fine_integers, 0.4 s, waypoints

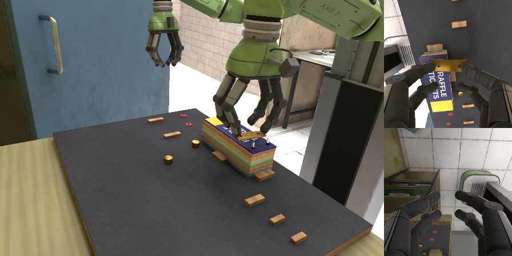R 421 -380 1016, -1 14 -99, -100 -5 0, 23, tips 18 -20 147, 18 20 147, -18 20 147, -18 -20 147. L 498 108 1019, 2 0 -100, 99 -14 2, 41, tips 18 29 146, 18 -29 146, -18 -25 146, -18 25 146. Base. Camera 838 465 1235, -48 -76 -43, -86 51 6
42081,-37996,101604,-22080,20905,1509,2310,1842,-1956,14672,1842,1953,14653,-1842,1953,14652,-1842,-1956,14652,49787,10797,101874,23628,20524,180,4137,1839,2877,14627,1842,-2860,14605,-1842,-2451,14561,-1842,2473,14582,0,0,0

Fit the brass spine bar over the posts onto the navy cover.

42170,-38060,101635,-22082,20903,1499,2304,1842,-1975,14677,1842,1978,14702,-1842,1978,14702,-1842,-1981,14701,47008,10820,100874,22252,22183,18,2641,1840,2747,14592,1842,-2474,14604,-1842,-2440,14566,-1842,2464,14588,-19,-12,-4
